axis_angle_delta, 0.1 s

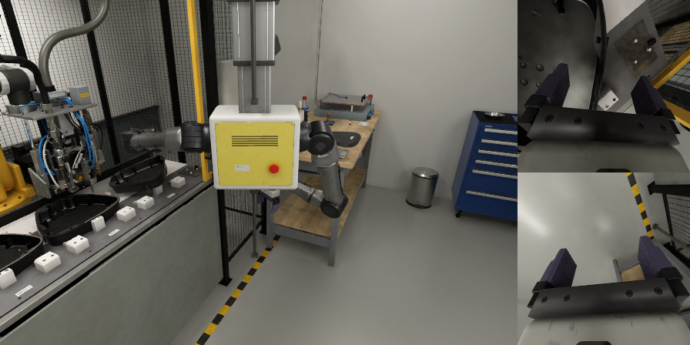R 309 -44 21, 0 14 -99, 73 67 9, 94. L 641 588 185, 52 -4 -85, 30 -93 22, 94. Base. Camera -1093 -39 837, 91 2 -41, 2 -100 -1

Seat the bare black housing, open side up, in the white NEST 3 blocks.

right position: 0.1 0.0 -1.0
left position: 0.0 0.0 -0.9
base: 0.0 0.0 0.0
